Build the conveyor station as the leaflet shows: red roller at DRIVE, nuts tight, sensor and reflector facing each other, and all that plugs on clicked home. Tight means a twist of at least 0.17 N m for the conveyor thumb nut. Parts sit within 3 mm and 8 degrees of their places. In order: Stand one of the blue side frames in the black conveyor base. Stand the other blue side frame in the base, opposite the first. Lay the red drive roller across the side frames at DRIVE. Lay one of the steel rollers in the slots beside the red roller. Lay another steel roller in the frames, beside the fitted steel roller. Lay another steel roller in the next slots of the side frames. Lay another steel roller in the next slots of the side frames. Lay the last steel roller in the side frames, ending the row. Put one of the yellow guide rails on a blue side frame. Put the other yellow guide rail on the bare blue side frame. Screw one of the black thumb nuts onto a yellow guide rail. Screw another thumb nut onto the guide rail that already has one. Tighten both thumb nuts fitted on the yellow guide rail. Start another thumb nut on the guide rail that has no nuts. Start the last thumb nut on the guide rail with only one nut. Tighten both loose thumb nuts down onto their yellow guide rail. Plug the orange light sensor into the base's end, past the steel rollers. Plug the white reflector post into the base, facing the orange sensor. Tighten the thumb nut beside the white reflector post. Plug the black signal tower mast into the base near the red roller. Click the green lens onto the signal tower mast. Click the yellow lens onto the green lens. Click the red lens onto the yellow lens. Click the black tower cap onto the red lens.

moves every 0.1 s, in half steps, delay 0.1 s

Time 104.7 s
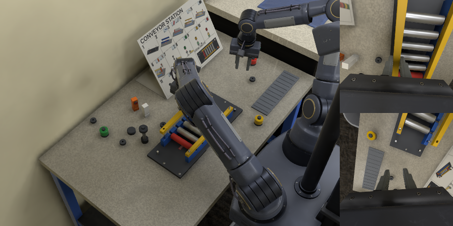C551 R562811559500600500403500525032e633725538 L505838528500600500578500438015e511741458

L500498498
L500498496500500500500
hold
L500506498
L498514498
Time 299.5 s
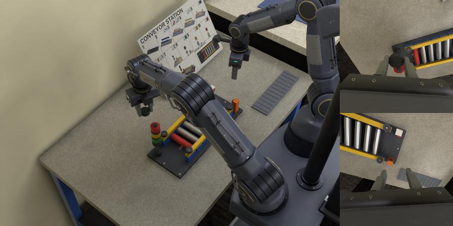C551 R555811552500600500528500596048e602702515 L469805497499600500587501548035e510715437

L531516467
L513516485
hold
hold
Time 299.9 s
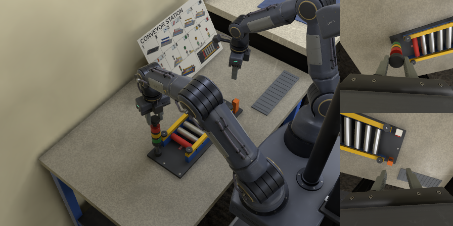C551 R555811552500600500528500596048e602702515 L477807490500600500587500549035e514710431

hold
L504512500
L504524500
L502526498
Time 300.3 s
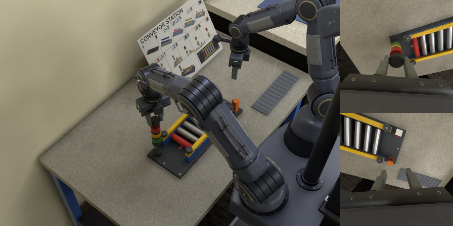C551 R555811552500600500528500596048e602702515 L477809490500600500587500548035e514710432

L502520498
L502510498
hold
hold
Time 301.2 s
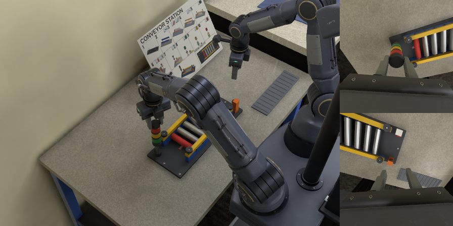C551 R555811552500600500528500596048e602702515 L477813490499600500587501548035e512712433

R500500500
L504520498
L504520498
hold
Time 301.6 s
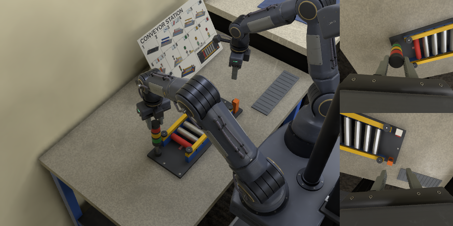C551 R555811552500600500528500596048e602702515 L477813490499600500587501549035e512712434

hold
L504514498
L504506498
L504500498
L504494498
L504492498
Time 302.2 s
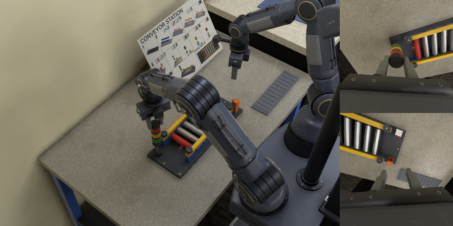C551 R555811552500600500528500596048e602702515 L477813490500600500587500549035e512712433

hold
hold
L504494500
L504498500500500498513
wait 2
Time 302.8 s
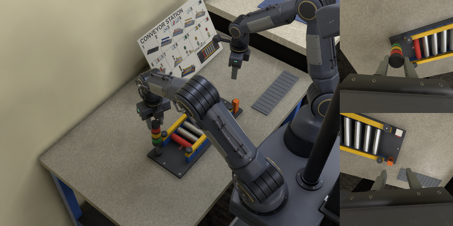C551 R555811552500600500528500596048e602702514 L477813489500600500587500549035e512712433

hold
hold
hold
L500494498
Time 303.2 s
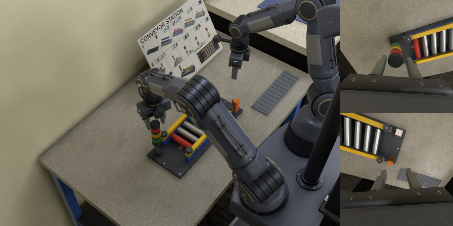C551 R555811552500600500528500596048e602702515 L477813490500600500587500548048e512712433

L502464498
L507434493
L530432471
L556446445
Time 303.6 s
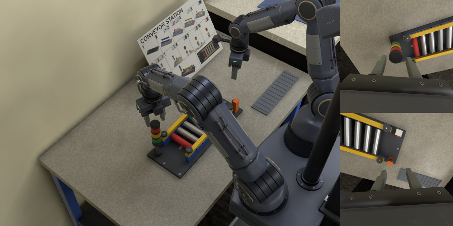C551 R555811552500600500528500596048e602702515 L478806489500600500587500549048e514710431

L572460430
L576468425
L576472427
L571476432
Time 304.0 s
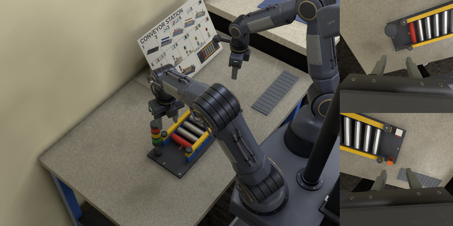C551 R555811552500600500528500596048e602702515 L491797476500600500588500548048e524702415

L561484443
L546494456
L526500476
L509500491
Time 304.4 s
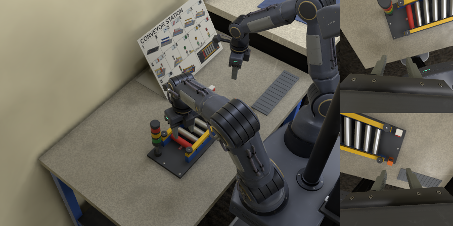C551 R555811552500600500528500596048e602702515 L503793464500600500587500548048e533700401

L502500500500500500500
hold
hold
L502498498
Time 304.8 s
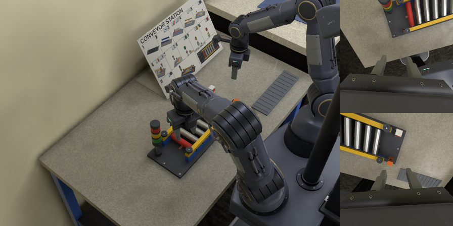C551 R555811552500600500528500596048e602702515 L504794464500600500587500549048e533699400

hold
hold
hold
hold
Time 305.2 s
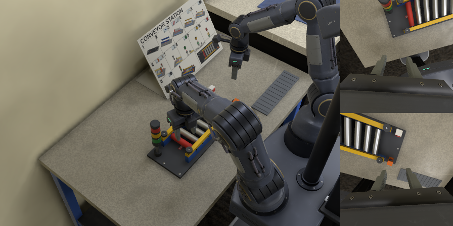C551 R555811552500600500528500596048e602702515 L504793464500600500587500548048e533699400

hold
hold
hold
hold
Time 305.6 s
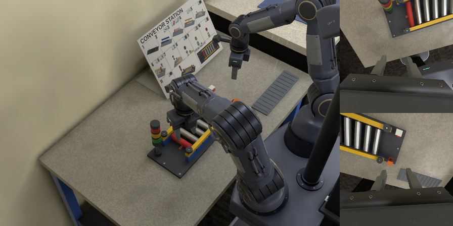C551 R555811552500600500528500596048e602702515 L504793464500600500587500549048e533699400

done
